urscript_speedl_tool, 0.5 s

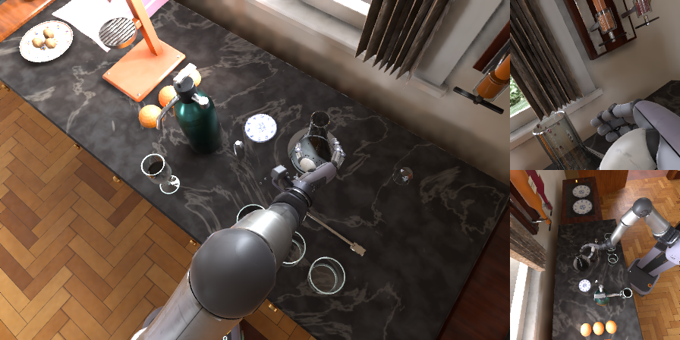R 96 662 339, -6 27 96, 100 0 7, 66, tips 13 0 104, 18 78 105, 3 79 105, -11 79 103. Camera 830, -6 92 39, 100 6 0

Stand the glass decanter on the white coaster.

speedl(in_tool([-0.001, 0.005, 0.005, 0.03, -0.02, 0.00]), a=5)
rq_move(45)
set_thumb([0.000, 0.000, 0.000])
set_index([0.000, 0.000, 0.000])
set_middle([0.000, 0.000, 0.000])
set_ring([0.000, 0.000, 0.000])
